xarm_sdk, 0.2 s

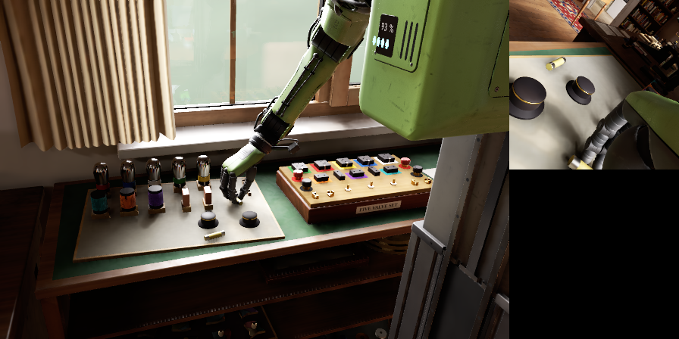R 127 -570 24, 12 -7 -99, 95 30 10, 8, tips 15 33 124, 24 56 126, 6 56 126, -10 40 66. Base. Camera 404 380 569, -29 -86 -43, -95 31 3
arm.set_servo_cartesian([126.5, -570.2, 24.4, 174.4, 5.8, 106.7])
arm.set_gripper_position(69)
arm.move_thumb(15.0, 33.0, 124.2)
arm.move_index(23.6, 56.0, 125.7)
arm.move_middle(6.3, 55.7, 125.5)
arm.move_ring(-9.8, 40.3, 66.3)
base.move(0.0, 0.0, 0.0)

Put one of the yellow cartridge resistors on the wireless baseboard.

arm.set_servo_cartesian([126.8, -572.5, 28.7, 174.5, 5.3, 107.5])
arm.set_gripper_position(0)
arm.move_thumb(16.5, 50.2, 119.7)
arm.move_index(22.2, 47.6, 123.1)
arm.move_middle(5.8, 51.1, 122.5)
arm.move_ring(-9.8, 40.3, 63.3)
